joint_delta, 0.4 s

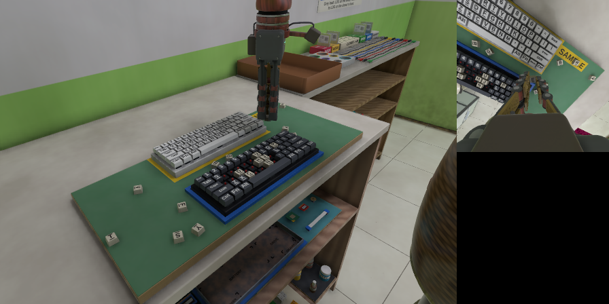R joints -24 15 35 98 -1 32 -20, 504 207 92, 1 -1 -100, 70 -72 1, 14. Torso joints 257. Camera 46 595 364, 72 -43 -54, -53 -85 -3

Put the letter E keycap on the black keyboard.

R393497502503509499765499
